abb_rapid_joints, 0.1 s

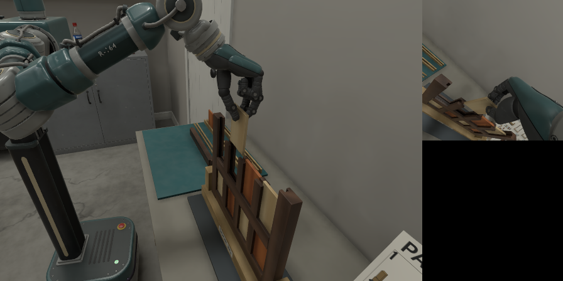R joints 74 73 -46 82 74 -77 -10, 575 -500 364, 8 -20 -98, 99 16 4, 1, tips 16 37 124, 24 53 125, 6 54 125, -10 42 56, -22 42 51. Torso joints 747. Base. Camera 425 -944 571, 17 85 -51, 98 -19 1
MoveAbsJ [74.4,73.5,-46.3,81.6,73.6,-76.8,-10.0], vmax, fine, tool0;
g_MoveTo 1.3;
Set_thumb [15.5,37.2,124.0];
Set_index [24.2,53.2,125.1];
Set_middle [6.2,53.7,124.8];
Set_ring [-9.9,42.5,56.4];
Set_little [-21.9,41.6,51.3];
Set_torso [746.7];
Set_base [0.0,0.0,0.0];

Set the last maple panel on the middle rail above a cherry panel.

MoveAbsJ [73.2,74.0,-46.5,82.3,73.8,-75.4,-10.0], vmax, fine, tool0;
g_MoveTo 0.4;
Set_thumb [16.7,49.7,119.6];
Set_index [22.2,45.4,121.9];
Set_middle [5.6,48.8,122.5];
Set_ring [-10.0,42.2,56.4];
Set_little [-21.4,41.1,51.6];
Set_base [-0.1,0.0,0.0];
